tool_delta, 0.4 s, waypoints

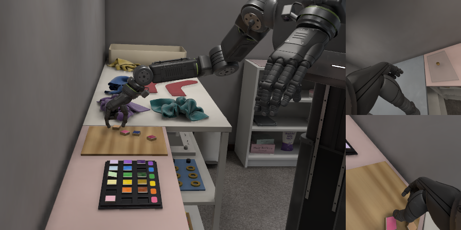R -179 466 1231, 0 100 0, -96 0 -29, 23, tips 13 14 104, 13 64 105, 5 36 62, -9 34 55, -18 33 50. L 178 159 559, 0 100 0, 75 0 66, 81, tips 13 10 103, 18 -89 104, 3 -90 105, -11 -90 102, -24 -88 86. Base. Camera 519, 2 32 95, 100 -5 0

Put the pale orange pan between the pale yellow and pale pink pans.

R429487509501500548499t500501500i500499500m500500500r500500499l501500499 B500500500
